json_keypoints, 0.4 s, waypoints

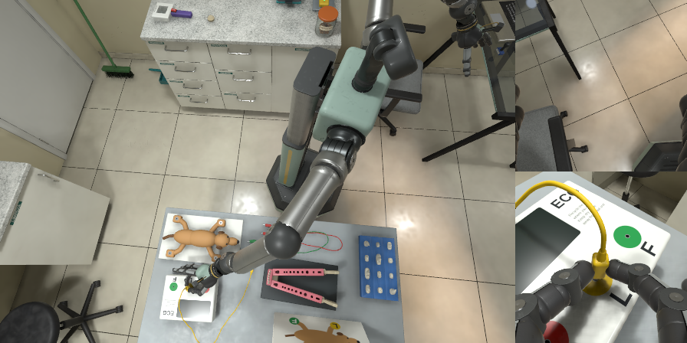R -254 -861 102, -53 -69 -50, -84 52 17, 8, tips 0 -15 144, 23 88 141, 0 11 146, -23 77 145. L 419 405 392, 68 0 -73, -12 -99 -11, 126, tips 0 76 145, 23 -74 147, 0 -74 147, -23 -74 147. Base. Camera 8 -641 1263, -18 28 -94, 90 43 -4
{"right": {"points": [-190.5, -778.5, 161.9, -242.1, -868.4, 100.0, -265.4, -854.0, 104.6], "thumb": [0.0, -14.6, 144.5], "index": [23.0, 87.8, 140.8], "middle": [0.0, 10.9, 146.0], "ring": [-23.0, 76.6, 145.3]}, "left": {"points": [337.1, 404.9, 479.5, 410.3, 332.8, 383.7, 427.4, 477.0, 399.6], "thumb": [0.0, 75.8, 144.9], "index": [23.0, -74.1, 146.5], "middle": [0.0, -74.1, 146.5], "ring": [-23.0, -74.1, 146.5]}, "base": [0.0, 0.0, 0.000]}

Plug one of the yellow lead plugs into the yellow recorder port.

{"right": {"points": [-190.0, -777.8, 151.5, -244.9, -865.7, 90.2, -261.6, -855.3, 93.6], "thumb": [0.0, -1.5, 138.4], "index": [23.0, 87.7, 141.0], "middle": [0.0, -10.0, 136.0], "ring": [-23.0, 77.6, 145.3]}, "left": {"points": [337.4, 405.7, 479.1, 410.6, 333.6, 383.3, 427.7, 477.8, 399.2]}}
